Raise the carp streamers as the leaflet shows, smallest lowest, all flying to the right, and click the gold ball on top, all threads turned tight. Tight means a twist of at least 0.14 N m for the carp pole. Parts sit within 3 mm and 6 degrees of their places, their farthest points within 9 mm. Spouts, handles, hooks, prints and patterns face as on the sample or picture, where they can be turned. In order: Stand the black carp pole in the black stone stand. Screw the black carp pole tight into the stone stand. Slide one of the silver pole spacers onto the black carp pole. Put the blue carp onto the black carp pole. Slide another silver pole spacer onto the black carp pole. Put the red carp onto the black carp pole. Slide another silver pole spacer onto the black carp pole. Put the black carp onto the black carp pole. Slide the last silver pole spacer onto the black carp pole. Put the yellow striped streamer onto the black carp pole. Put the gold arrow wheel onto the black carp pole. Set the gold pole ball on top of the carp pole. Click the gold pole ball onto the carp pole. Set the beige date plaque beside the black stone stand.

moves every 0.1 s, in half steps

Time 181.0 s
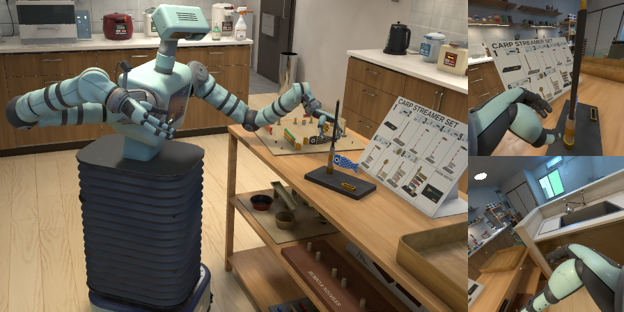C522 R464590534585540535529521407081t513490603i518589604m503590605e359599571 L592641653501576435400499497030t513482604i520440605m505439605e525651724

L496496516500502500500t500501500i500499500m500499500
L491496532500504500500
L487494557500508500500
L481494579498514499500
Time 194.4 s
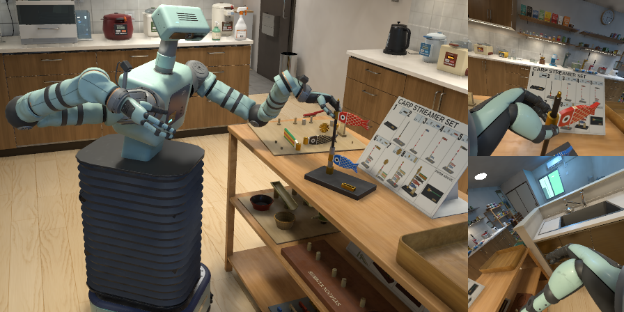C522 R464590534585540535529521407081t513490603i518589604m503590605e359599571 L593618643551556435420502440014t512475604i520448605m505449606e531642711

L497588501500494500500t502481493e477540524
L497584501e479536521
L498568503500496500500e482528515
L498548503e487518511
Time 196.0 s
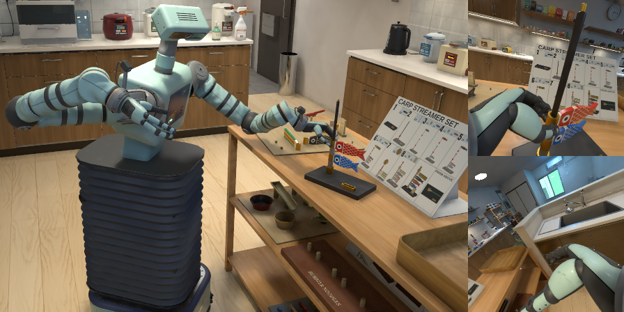C522 R464590534585540535529521407081t513490603i518589604m503590605e359599571 L592642643553556436422502437013t513475604i520448605m505449606e525652718

Lt500486496i499507498m500507497
Lt500495499i500502499m500503499
Lt500501500i500499500m500499500
Lt500501500i500499500
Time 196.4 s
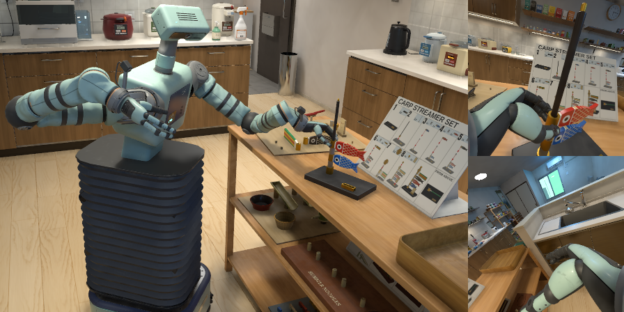C522 R464590534585540535529521407081t513490603i518589604m503590605e359599571 L592642643553556436422502437017t513476605i520447606m506448606e525652718

Lt500501500i500498500m500498500
Lt500502500i500498500m500498500
Lt500505500i500495500m500493500
Lm500494500
Lt500502500m500497500
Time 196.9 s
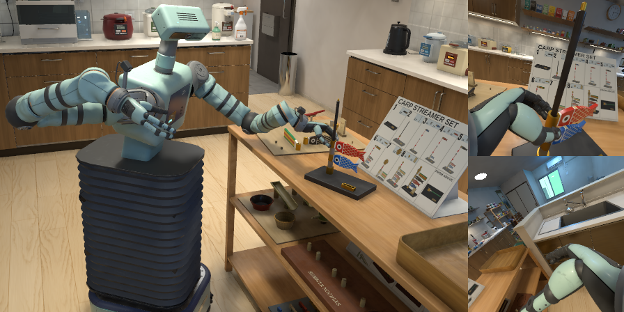C522 R464590534585540535529521407081t513490603i518589604m503590605e359599571 L592642643553556436422502437026t513481605i520442606m506442606e525652718

hold
L498494503t500501500i500498500m500499500
L494490510t500502500i500497500m500497500
L488486518
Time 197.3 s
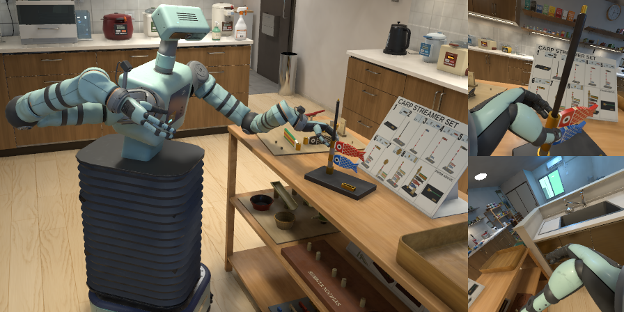C522 R464590534585540535529521407081t513490603i518589604m503590605e359599571 L592642643553555436422502437029t513482605i520440606m506440606e525652718

L476478530
L470470538
L475474532
L484482521e499502511
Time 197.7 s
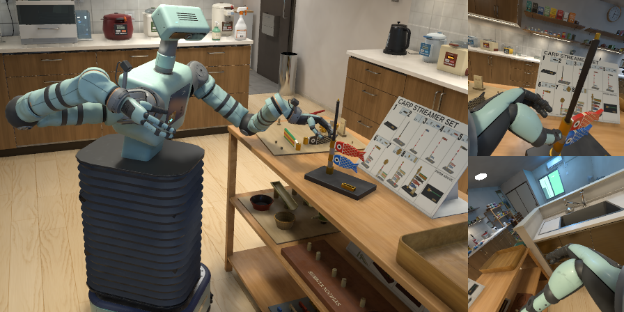C522 R464590534585539535529521407081t513490603i518589604m503590605e359599571 L587637650553555436422502438032t513483605i520438606m506438606e523654721

L491490511
hold
hold
hold
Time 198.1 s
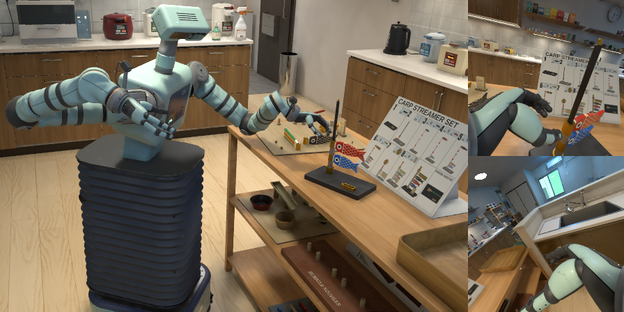C522 R464590534585540535529521407081t513490603i518589604m503590605e359599571 L586636651553556436422502437032t513483605i520438606m506438606e523654722

L503498515500502500500t500499500i500501500m500501500
L509498533502504501500
L517502560501506503500e499492564
L523506586501508503500e493488590
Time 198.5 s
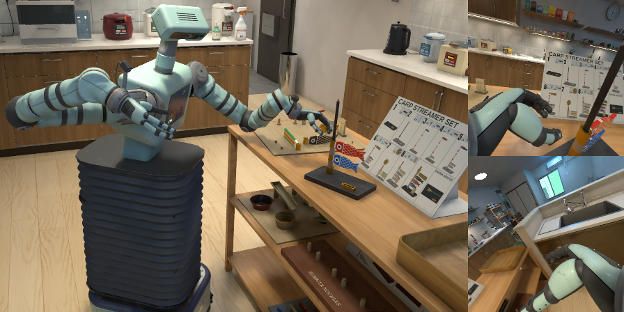C522 R464590534585539535529521407081t513490603i518589604m503590605e359599571 L589637660550557434420502440030t513482605i520439606m506439606e523654730

L522508601e482490598
L518508608e474490593
L510510609502496501500e466492586
L504514608502490501500e461494579
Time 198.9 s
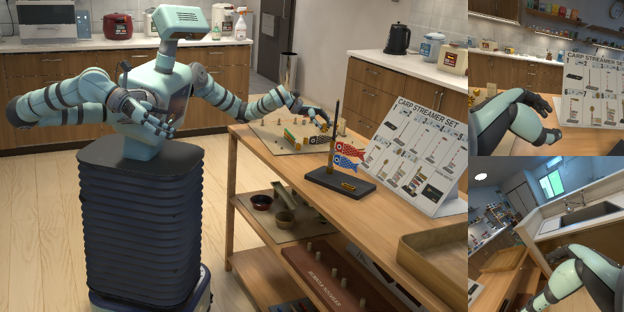C522 R464590535585539535529521407081t513490603i518589604m503590605e359599571 L592640684550558435420502440030t513482605i520439606m506439606e517651750

L499516609502486501500
L495516607499482502500
L491516607499478502500
L486518607502476501500e447498550
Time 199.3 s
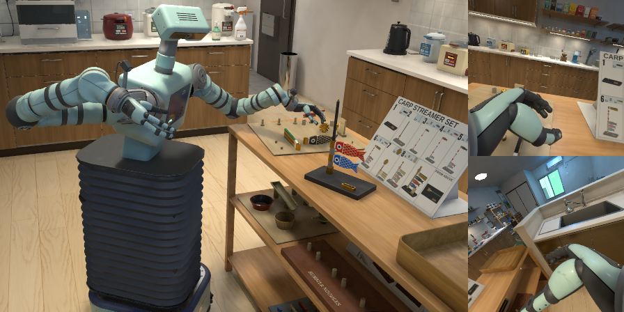C522 R464590535585540535529521407081t513490603i518589604m503590605e359599570 L591644708558558443429501429030t513482605i520439606m506439606e506651765

L482520607502474501500e446498548
L481518604502472501500e445500541
L481520604502472501500e447502534
L478520605501470503500e447502530
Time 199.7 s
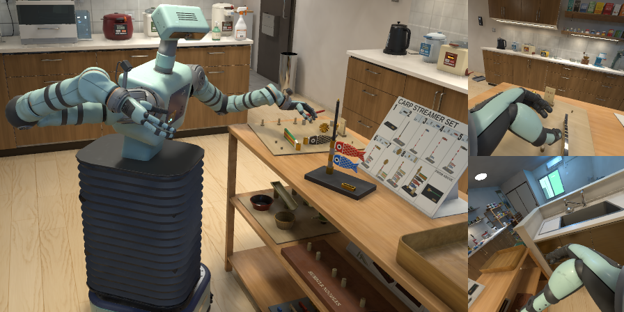C522 R464590535585540535529521407081t513490603i518589604m503590605e359599570 L587649731568559456445501417030t513482605i520439606m506439606e493651775

L477522604501470503500e447502525
L477520604502472501500e448500524
L477520604501472503500e450500520
L477522606503472504500e454498518
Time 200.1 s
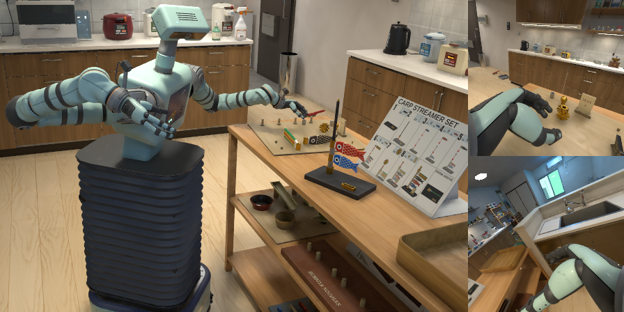C522 R464590535585540535529521407081t513490603i518589604m503590605e359599570 L583653752573560469461500408030t513482605i520439606m506439606e481650781

L478520605503474504500e456494517
L478520605502476505500e460494514
L480518598502480505500e464492515
L481516588500482504500e470490513
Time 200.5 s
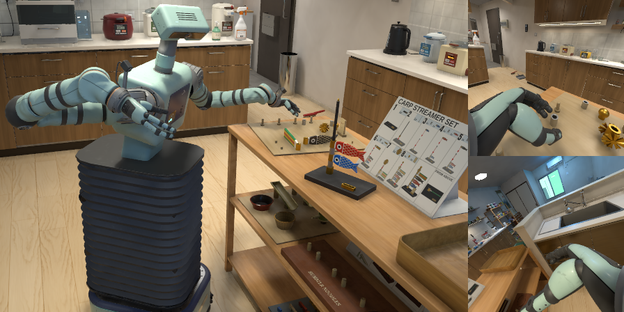C522 R464590535585540535529521407081t513490603i518589604m503590605e359599570 L578658777575563483478500402030t513482605i520439606m506439606e472648785

L487510564501488503500
L492504539502492501500
L495502518
L497498505
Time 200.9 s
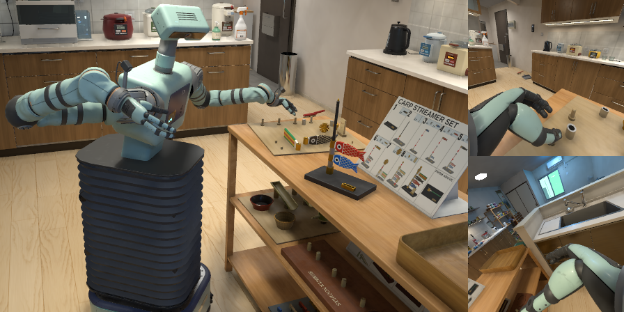C522 R464590535585540535529521406081t513490603i518589604m503590605e359599570 L577660785576564487483500401030t513482605i520439606m506439606e469647786

hold
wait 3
L498496499
L499496497
hold
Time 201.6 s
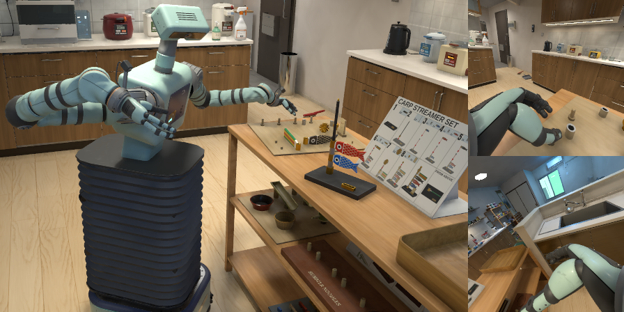C522 R464590535585540535529521406081t513490603i518589604m503590605e359599570 L577660784576564487483500401030t513482605i520439606m506439606e469647786

hold
hold
L505504498
L515512494
L527522492499500502500
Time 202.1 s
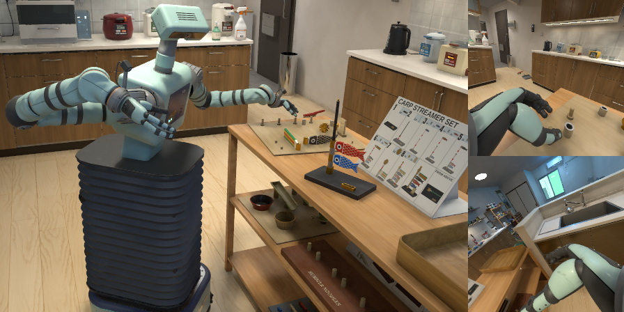C522 R464590535585540535529521406081t513490603i518589604m503590605e359599570 L579661784576564487483500401030t513482605i520439606m506439606e471648785

L537528491
L533526491
L524520495e520504493
L516514495
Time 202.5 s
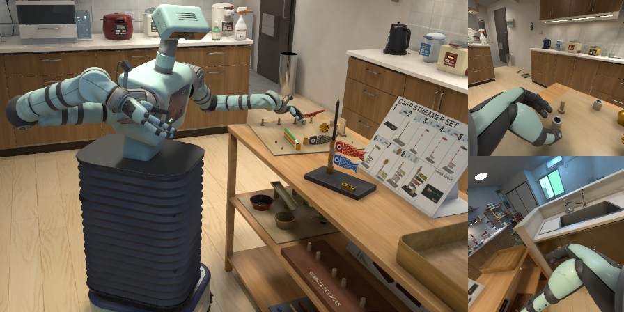C522 R464590535585540535529521406081t513490603i518589604m503590605e359599570 L586668782575565487483500401030t513482605i520439606m506439606e477650782

L511508497
L506502497
hold
hold
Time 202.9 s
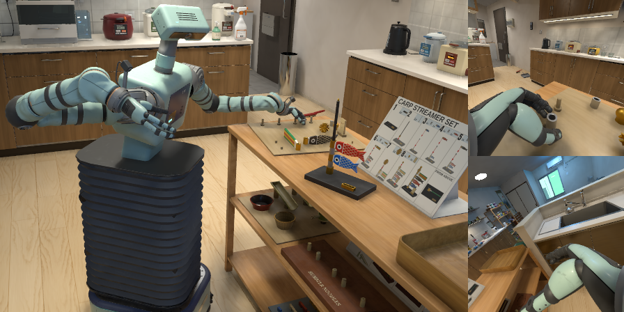C522 R464590535585540535529521406081t513490603i518589604m503590605e359599570 L588669781575565487483500401030t513482605i520439606m506439606e479651781

Lt500497500i500504500m500504500
Lt500494500i500506500m500506500
Li500506500m500506500
Lt500495500i500506500m500506500
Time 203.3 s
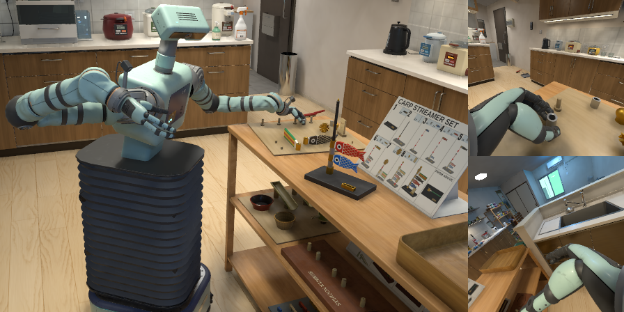C522 R464590535585540535529521406081t513490603i518589604m503590605e359599570 L588669781575565487483500401020t513477605i520445606m506444606e479651781

Lt500495500i500506500m500506500
Lt500495500i500506500m500506500
Lt500499499i500502499m500502499
Lt500494498i499503498m500502498
